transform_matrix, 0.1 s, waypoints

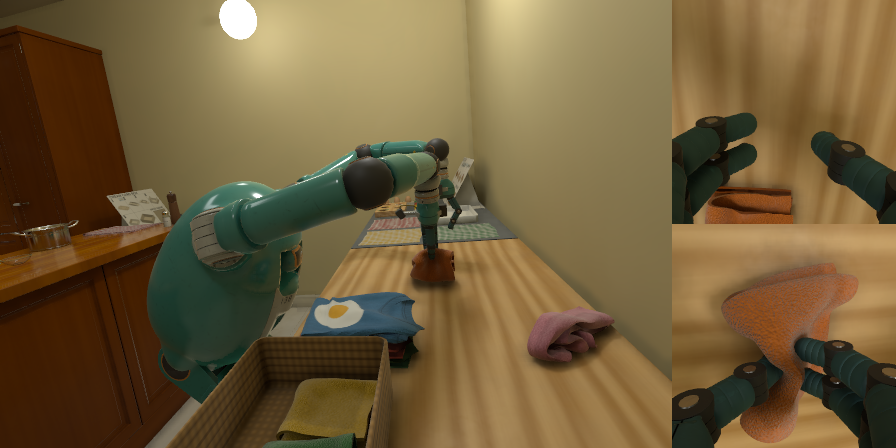R 517 75 872, 0 16 -99, -1 99 16, 6, tips 0 -8 145, 12 15 146, -12 14 147. L 557 278 900, -1 0 -100, 100 -1 -1, 36, tips 0 27 145, 12 -26 147, -12 -26 147. Base. Camera 512 -887 1156, -24 95 -18, 97 22 -12
right matrix: -1.000 -0.010 0.001 0.517 -0.009 0.987 0.163 0.075 -0.002 0.163 -0.987 0.872; gripper: 0.006; thumb: 0.000 -0.008 0.145; index: 0.012 0.015 0.146; middle: -0.012 0.014 0.147
left matrix: 0.010 1.000 -0.008 0.557 1.000 -0.010 -0.005 0.278 -0.005 -0.008 -1.000 0.900; gripper: 0.036; thumb: 0.000 0.027 0.145; index: 0.012 -0.026 0.147; middle: -0.012 -0.026 0.147
base: 0.000 0.000 0.000

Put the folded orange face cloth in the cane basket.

right matrix: -0.999 -0.036 -0.001 0.520 -0.036 0.988 0.152 0.067 -0.004 0.152 -0.988 0.909; gripper: 0.000; thumb: 0.000 0.007 0.138; index: 0.012 0.002 0.142; middle: -0.012 0.002 0.142
left matrix: 0.010 1.000 -0.008 0.557 1.000 -0.010 -0.005 0.277 -0.005 -0.008 -1.000 0.900; middle: -0.012 -0.028 0.147
base: 0.000 0.000 0.001
